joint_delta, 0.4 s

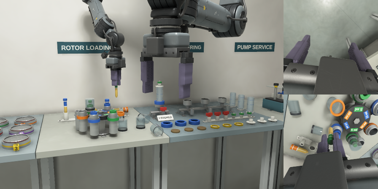R joints 11 72 -79 124 -34 -48 12, 137 -302 225, 0 0 -100, 98 19 0, 15. L joints 13 2 4 87 6 -100 -10, 504 294 301, 0 0 -100, 0 -100 0, 94. Torso joints 756. Base. Camera 957 655 394, -71 -68 -18, -69 72 0

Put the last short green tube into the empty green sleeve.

R594340544429254481678495
